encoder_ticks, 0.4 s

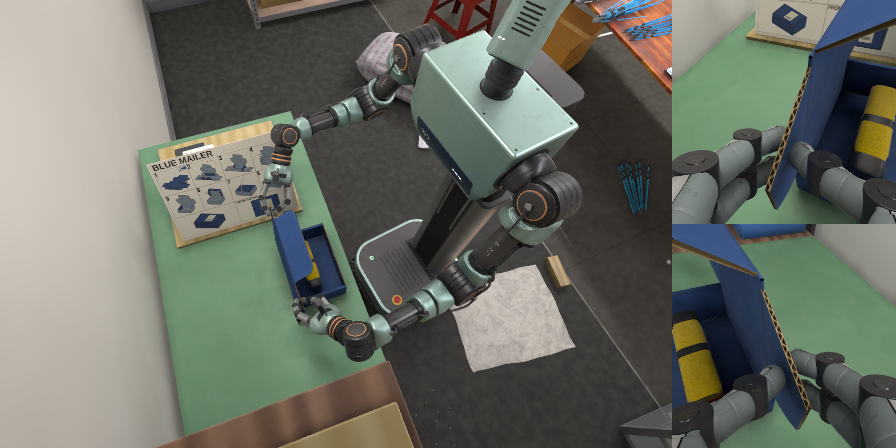R joints -1 24 103 64 -62 28, 537 -204 960, 53 62 -58, 82 -55 15, 2, tips 0 -7 145, 12 10 147, -12 13 147. L joints 18 6 84 56 -79 11, 587 99 960, 31 -75 -58, -95 -28 -15, 0, tips 0 11 145, 12 -5 146, -12 -7 147. Torso joints 810. Base. Camera 641 365 2038, -22 -37 -90, -88 47 2
2036,2317,3219,2781,1340,2370,2,0,-7,145,12,10,147,-12,13,147,2248,2112,3003,2683,1144,2179,0,0,11,145,12,-5,146,-12,-7,147,810,0,0,2048

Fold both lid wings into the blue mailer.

1892,2184,3376,2493,1456,2713,0,0,2,141,12,4,144,-12,0,142,2059,2030,3219,2521,1294,2476,0,0,3,142,12,1,144,-12,3,143,810,0,0,2048
